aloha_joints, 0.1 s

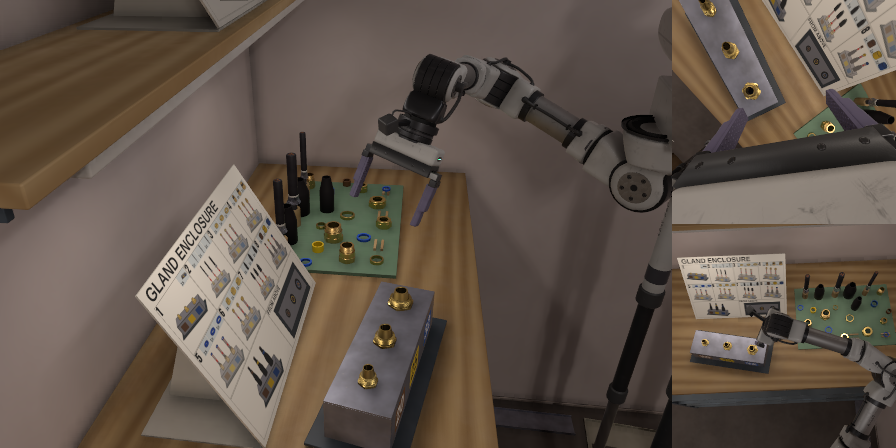R joints 33 108 -70 107 -80 82 5, 703 245 244, 30 30 -91, 93 -31 20, 110. Torso joints 628. Base. Camera 563 1127 708, 22 -84 -49, -97 -24 -1
[0.581, 1.890, -1.218, 1.862, -1.396, 1.435, 0.085, 1.00, 0.628, 0.000, 0.000, 0.000]

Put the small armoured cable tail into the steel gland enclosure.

[0.750, 1.884, -1.234, 1.882, -1.460, 1.357, 0.230, 1.00, 0.629, 0.000, 0.000, 0.000]
